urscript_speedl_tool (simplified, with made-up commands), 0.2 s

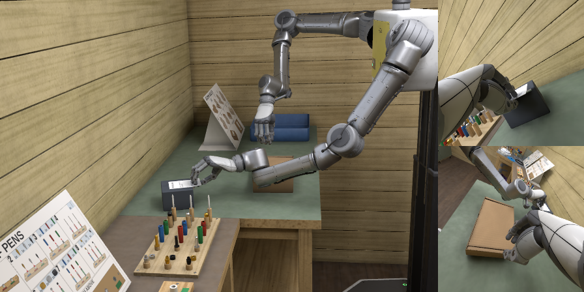R 181 574 2072, 13 99 1, -47 7 -88, 23, tips 15 31 134, 25 70 135, 7 71 135, -12 71 132. L -110 639 1784, -70 70 -10, 68 71 18, 6, tips 17 -40 134, 25 -60 135, 7 -64 135, -11 -61 132. Base. Camera 720, -1 27 96, 100 5 0

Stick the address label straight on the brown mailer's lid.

right: speedl(in_tool([0.000, 0.000, 0.000, 0.00, 0.00, 0.00]), a=5)
right: rq_move(198)
right: set_thumb([0.000, 0.000, 0.000])
right: set_index([0.000, 0.000, 0.000])
right: set_middle([0.000, 0.000, 0.000])
right: set_ring([0.000, 0.000, 0.000])
left: speedl(in_tool([0.000, 0.000, 0.000, 0.00, 0.00, 0.00]), a=5)
left: rq_move(255)
left: set_thumb([-0.003, -0.011, -0.004])
left: set_index([0.000, 0.000, 0.000])
left: set_middle([0.000, 0.000, 0.000])
left: set_ring([0.000, 0.002, 0.000])
set_base([0.000, 0.000, 0.00])
